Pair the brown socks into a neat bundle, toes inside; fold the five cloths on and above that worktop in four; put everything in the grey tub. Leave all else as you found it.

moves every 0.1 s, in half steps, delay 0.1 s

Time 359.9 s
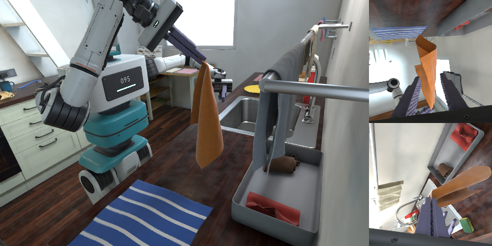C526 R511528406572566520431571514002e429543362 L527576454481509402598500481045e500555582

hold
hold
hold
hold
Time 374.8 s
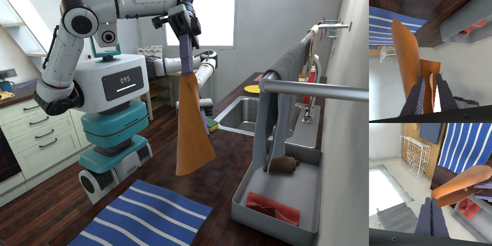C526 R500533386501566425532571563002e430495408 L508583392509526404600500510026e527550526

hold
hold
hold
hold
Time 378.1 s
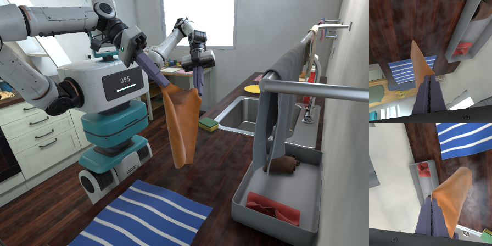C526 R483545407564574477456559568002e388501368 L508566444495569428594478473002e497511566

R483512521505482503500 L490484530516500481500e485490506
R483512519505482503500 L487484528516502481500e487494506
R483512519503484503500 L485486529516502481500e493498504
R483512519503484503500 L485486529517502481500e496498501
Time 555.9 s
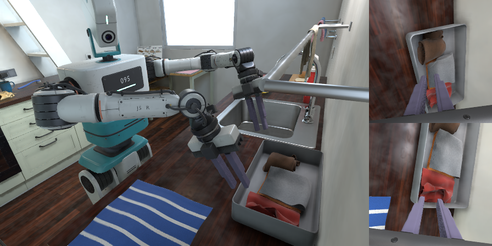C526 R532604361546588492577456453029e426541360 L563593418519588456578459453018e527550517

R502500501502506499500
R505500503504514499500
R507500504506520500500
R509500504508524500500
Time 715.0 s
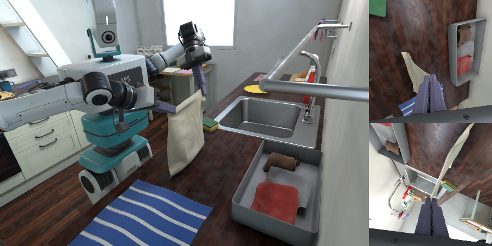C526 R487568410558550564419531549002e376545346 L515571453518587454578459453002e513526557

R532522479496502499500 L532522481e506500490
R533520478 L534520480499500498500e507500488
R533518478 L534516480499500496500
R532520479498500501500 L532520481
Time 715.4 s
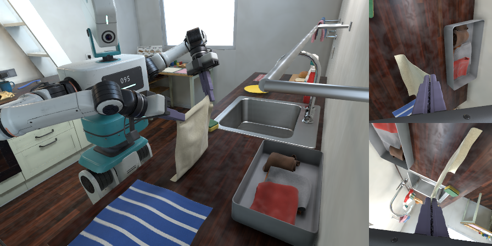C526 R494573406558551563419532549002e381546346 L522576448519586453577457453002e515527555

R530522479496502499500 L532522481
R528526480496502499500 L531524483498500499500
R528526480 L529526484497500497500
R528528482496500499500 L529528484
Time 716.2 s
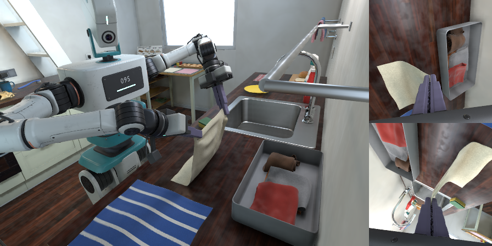C526 R507585398560553560420535549002e392550346 L535588440521585452576454453002e520532549

R526532480496502499500 L527530484497500497500
R526534480496500499500 L529534484
R526536480496500499500 L529538484499500496500
R526538482496502499500 L529538484
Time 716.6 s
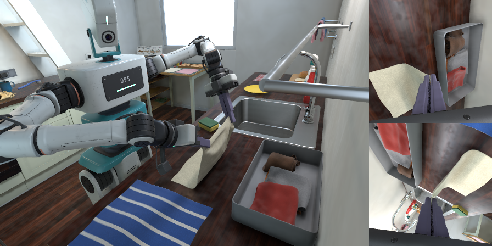C526 R513592394560554559420536548002e397552347 L541595437522584451575453454002e521534545

R522536483496502499500 L525534487497500497500
R513532488496502499500 L516528491
R505524495495502497500 L504524499497500497500
R486520508493502498500 L486518510496500495500
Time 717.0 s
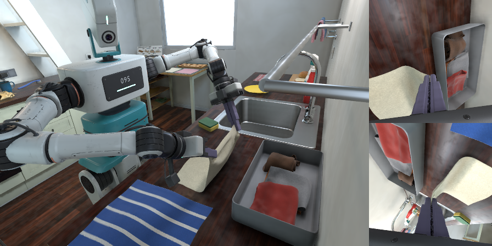C526 R517600391561555557421538548002e401556348 L546603434524583449574451455002e523538543

R468514519493502498500 L470514521
R460510521495502495500 L463512525497500497500
R460512521495500497500 L463512525499500496500
R462514521496500499500 L465514522499500496500e494500522
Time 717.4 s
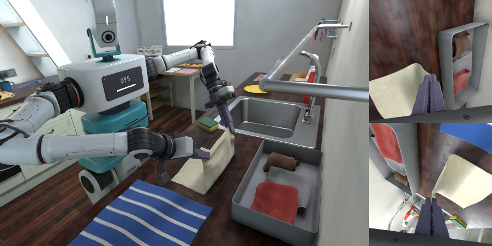C526 R511603395563556553423542547002e396556346 L539606438527581447572447456002e522540547

R464514520496500499500 L467514522499500496500
R464514520497500497500 L467514522
R464516520498500499500 L467516524499500498500
R465520518498502499500e473492499 L470520521498500499500
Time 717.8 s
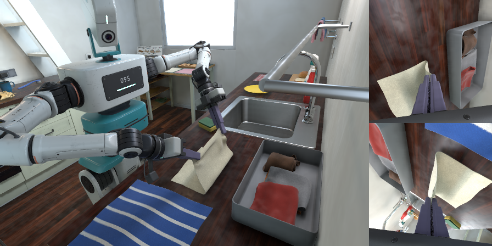C526 R503606400564556552424545546002e389556346 L532609442529580447571445456002e521541551

R467522517e479490500 L472524520498500499500
R471522516496500501500e483496498 L476524517499500498500
R477524513496500501500e487498499 L479524514
R482522509 L485520512
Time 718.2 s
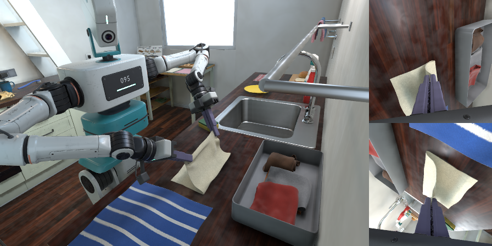C526 R497611404565557550424546546002e385555345 L526614446530578445570443457002e520544554

R485514506 L488516510499500498500
R490508503 L493510506
hold
hold
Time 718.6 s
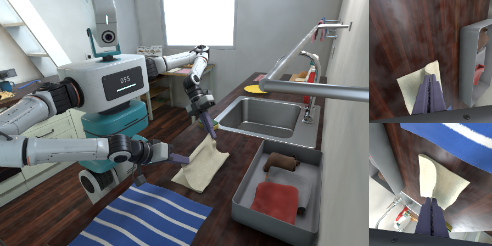C526 R495614405565557550424546546002e383555345 L523617447530578445570443457002e520546555

hold
R494502500 L499502502
R490506501498502499500 L494506502
R487512499 L490512503
R483516498 L487516504
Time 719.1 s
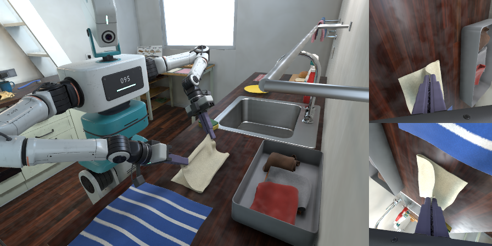C526 R494615405566557549425547546002e383555345 L522618448530578445570443457002e520547555

R481518499498500501500 L487518504499500498500
R482518501 L487518504
R482520501498502501500 L487518504499498498500
R481520499496502499500 L487518504
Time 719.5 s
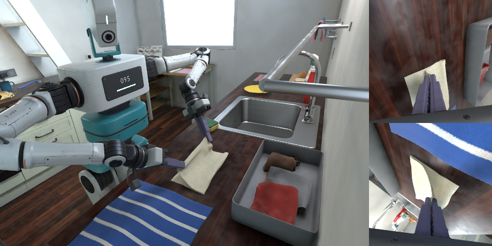C526 R490619405566557549425547546002e380556345 L519622448531577445569442457002e521549554

R483520498496502499500 L487518506499500498500
R483520498496502501500 L489520505e503506495
R485520498496502501500 L491520507499500498500
R485520500496502501500 L491518507
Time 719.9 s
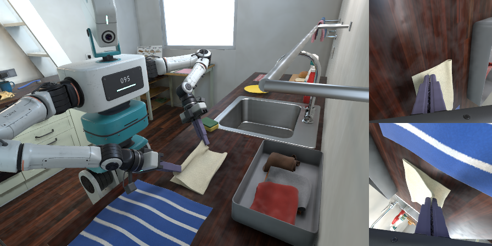C526 R487624406567558547425549545002e379556346 L516626448531577444569441458002e522552553

R487516499496502501500 L493514506
R489510499 L495510505499498498500
R493506496
hold
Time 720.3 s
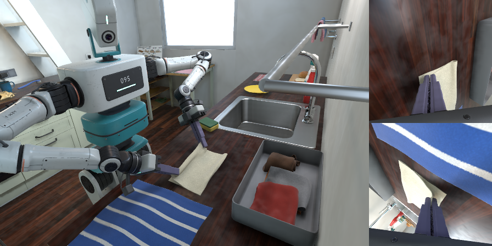C526 R485627406567559546426550545002e378556346 L514629449532576444569440459002e522554552

L503500503502500499500
hold
hold
R499500496498502501516 L504502501500498500516
hold
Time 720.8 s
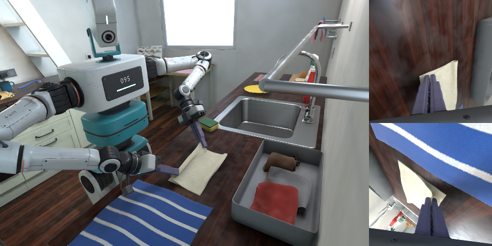C526 R485627406567559546426550545002e378557346 L513629449532576444568440458002e522554552

L503500503
L503498503501500498500
hold
hold
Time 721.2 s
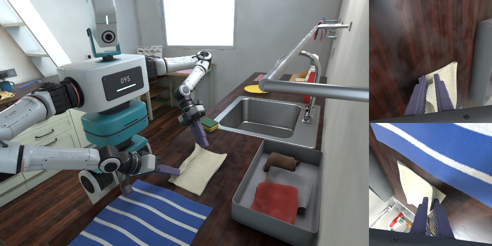C526 R485628406567559545426550545018e378556346 L514629449533576444569440459018e522554552

R498498499 L500500500
R492494494 L497494505501500504500
R485488490 L494484510504500507500
R480482487 L493474512507500509500
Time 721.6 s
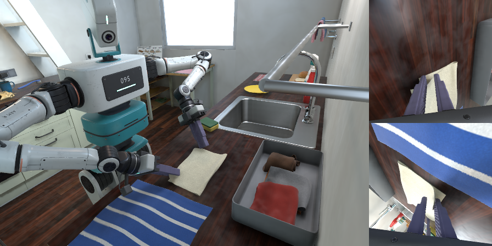C526 R484627405567559544426550545018e377556346 L514629450532577444569441458018e522554552

R476476482500500500503 L491466513508500512503
R473466478 L492458508510500514500
R471460477500500500504 L493452506510500514504
R475462478 L495452504512498513500e496456495
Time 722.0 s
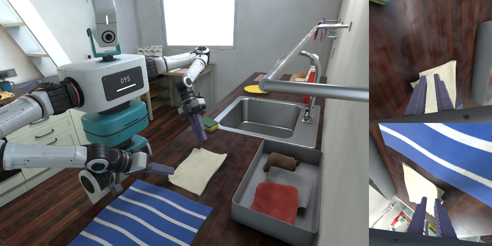C526 R479621401567559544426550545021e367556347 L512621453525582449574450455018e520547555

R482466480505502503500 L496458501512500513500e497460490
R486472481513510509500 L497468497511502509500e501470487
R491480482520520513500 L496476495507504504500e501476487
R493482483523522514500 L497476490506506500500e502482479
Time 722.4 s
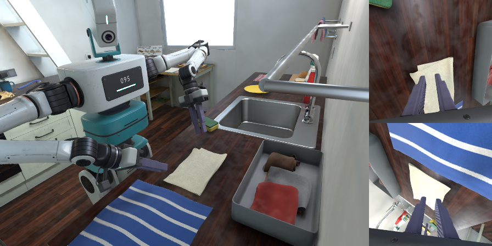C526 R474614396567559545426545550022e358555350 L511612453517588456578460451022e520539554

R492484486523522514503 L498478486506508500503e503482474
R494486485523522514500 L500480479507508502500
R494486487523522514500 L500482477506506500500
R494486487523522514500 L499482473506506500500
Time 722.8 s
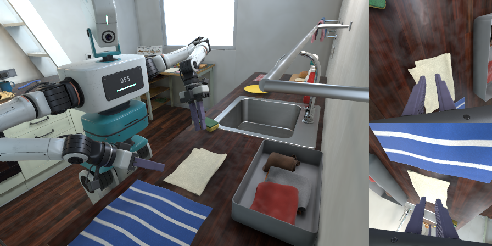C526 R473610393568559543432527569022e354555351 L511607450514590460575464445022e520535549

R495488489523522514500 L500484471506506500503
R495490489521522517500 L500484469506506500500
R495492489521520515500 L500488471506506500500
R496494493513512509500 L500494484504504501500
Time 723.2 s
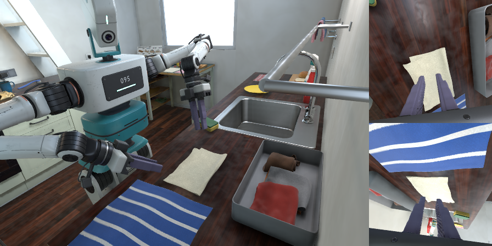C526 R471607390568560542444506582025e352555352 L511603443512592464573467440026e522531540

R499498498 L498498494
hold
hold
R497498497510510506503 L501496487502502499500
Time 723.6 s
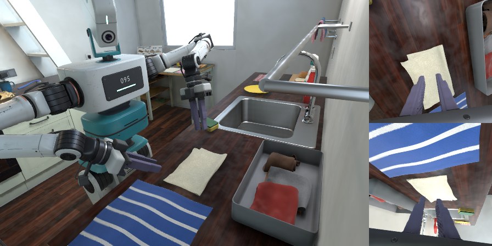C526 R471607390568561542448499585025e352555352 L511602441511593466572469438026e522530536

R496496493520520511500 L501494475506506500500
R495494491523522514500 L500494469506508500500
R495496491523522516500 L498494471506506500503
R496498493523522514500 L499496475506506500500
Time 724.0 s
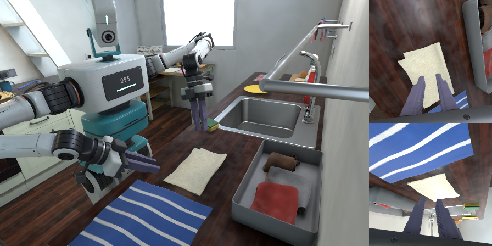C526 R470606388568561541459485590028e350555353 L511601436509594468569471434026e522529530

R496498495523522514500 L499500475506506500500
R496500495525522514500 L499502475504504501500
R496500495524522512500 L498500478504504501500
R497500497524522512503 L498500478504506501500
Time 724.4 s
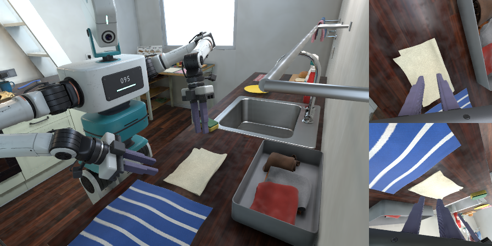C526 R469605387568561540477465591028e349555353 L510601431508596473567475430029e522528522

R497500497526520512500 L497502476504506501500
R496500495526520512500 L499504475504504501500
R495500495524520512500 L500502477504504501500
R495500495524522512500 L498502478504506501500
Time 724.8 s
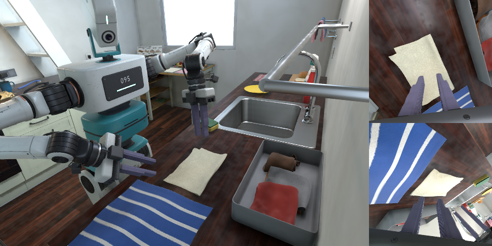C526 R469605386569560541496447584031e348555354 L510601426506597476564478427029e522528515

R497500497525522514500 L498502478504504501500
R497500497527520513500 L498504478506504498500
R497500497526520512500 L498504478506506498500
R496500495524522512503 L497504476504506501500e490494470
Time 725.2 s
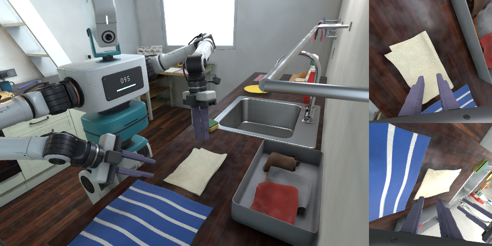C526 R468605385569559541515432572031e347556355 L510602421505598480562481424029e521529508

R497500497524522512500 L498504478504504501500e490498472
R497500497524520512500 L499502480504504501500
R495500497524520512500 L497504480504504501503
R498498499524522512500 L498504478504504501500
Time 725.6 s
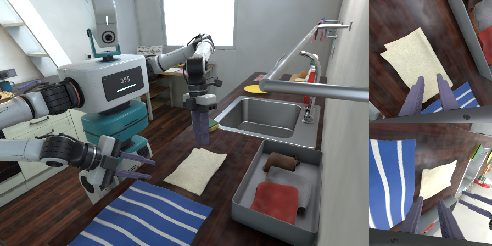C526 R467606384571558541533422554034e345556356 L509603416503599484559485420029e519529501

R498500499526522512500 L498504478504506501500
R498500499526520512500 L499504480504506499500
R498502499524520512503 L497506480504504499500
R498500501524520512500 L497506482504504501500
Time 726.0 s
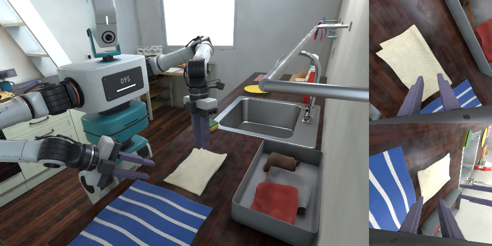C526 R466605384572556540547418531034e343557356 L509604411502599487555488418032e517530494

R498500501527520513500 L497504482504504501500
R500500500527520513500 L497504482504504501500
R500502500525520514500 L497504482
R498502501525520514500 L497506482502502499500
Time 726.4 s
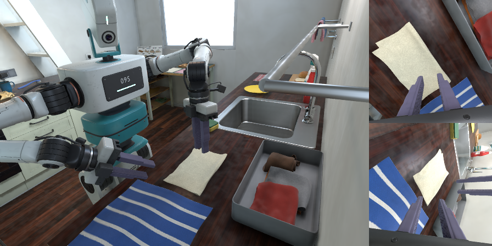C526 R466605384573556540559419506037e343557357 L508605407501600491553492416032e515532488

R499502502526518512500 L498508484502504499500
R499504502526518512500 L500508484
R500504500527520513503 L499506482502502499500
R500504500527520513500 L498508484504502499500
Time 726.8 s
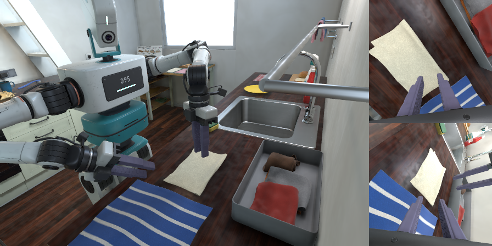C526 R466606384573555540566427482037e342557357 L508606403501600492551493414032e512534483

R499504502527518513500 L496510485
R499504502527518513500 L498510484502502499500
R501506502525518514500 L498508484502504501500
R501506502525520514500 L498510484
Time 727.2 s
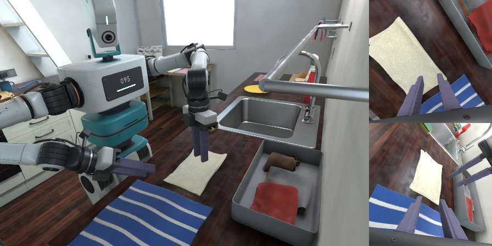C526 R466607384573555541568440458040e342557357 L507608400501600495550495414032e509536478

R501506502526520512500 L498510484502502499503
R501506502526518512500 L496512487502502499500
R501508502527518513503 L496512487502502499500
R501506504527520513500 L498512486502502499500
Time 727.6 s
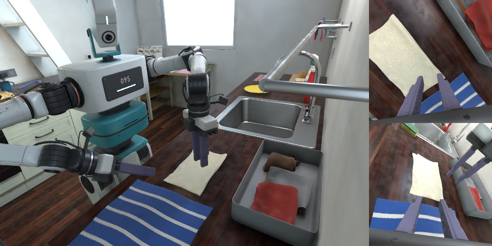C526 R466608385574554541566458438040e342557357 L506610396500600496548497412035e507538474

R501506504527520513500 L498510486502502499500
R501508504525518514500 L496512487502504499500
R501508504525518514500 L496512487502504501500
R501508504524518512500 L499512488502502501500
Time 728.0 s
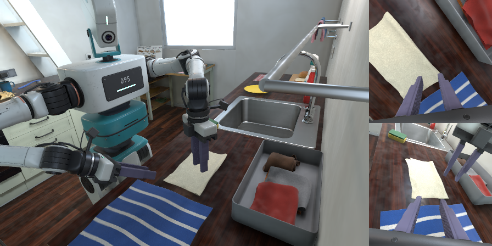C526 R466610386574554541559479422043e343557357 L506613393500600498546498411035e503541469

R501506504521516509500 L497510490
R501506502517512508500 L498508492502502499500
R501504502512508507500 L498506494
R500502500507504504500
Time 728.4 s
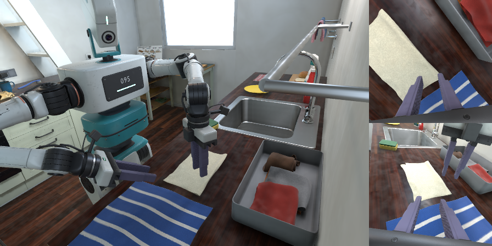C526 R466612386574553540550497413043e343557357 L505615391499600500545500411035e500543466

R500500500
L500500500
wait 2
L499506498
L500514494
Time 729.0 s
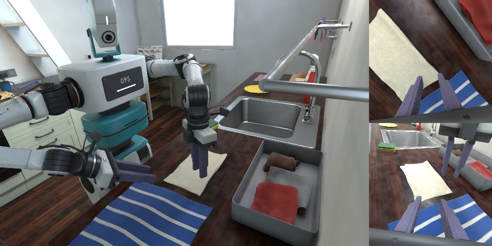C526 R466612386574553541548500412043e343557356 L505616391500600500545500411035e500544465

L500522492498500499500
L499528490
L499530490
L499532488498500499500
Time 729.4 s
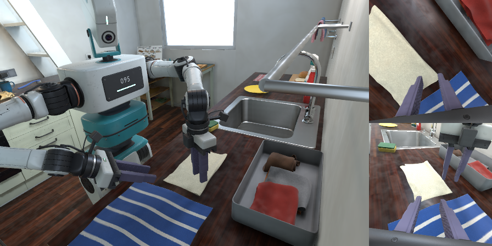C526 R466612386574553541548500412043e343557356 L505620389500600499545499411035e499546464

L499532488
L499528490498500499500
L500524492
L500518494
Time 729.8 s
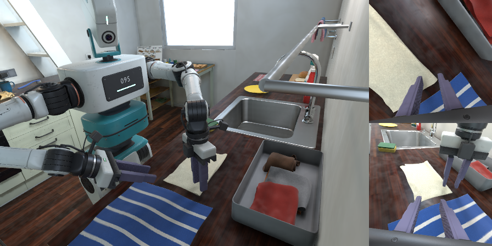C526 R466612386574553541548500412043e343557356 L505627387501600498545498411035e497551462

L501518496
L499520498
L500516500
L500510500
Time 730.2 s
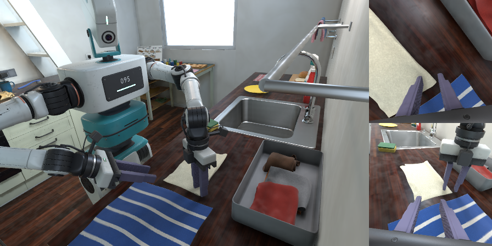C526 R466612386574553541548500412043e343557356 L505631386501600498545497411035e496553461

L500506500
hold
hold
L501506502500500500494
hold
